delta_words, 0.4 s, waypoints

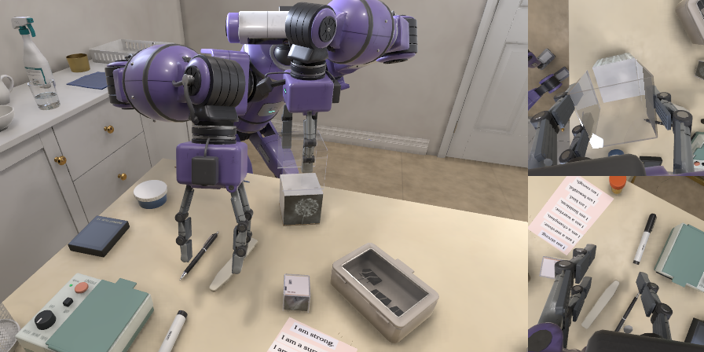R -79 381 369, -3 92 -40, -100 0 9, 70. L 80 354 620, 0 100 0, 8 0 -100, 92. Camera 1274, 0 55 83, 100 0 0

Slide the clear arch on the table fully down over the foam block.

R right 0 L right 4 down 46 near 5 tipaway 0 close 2
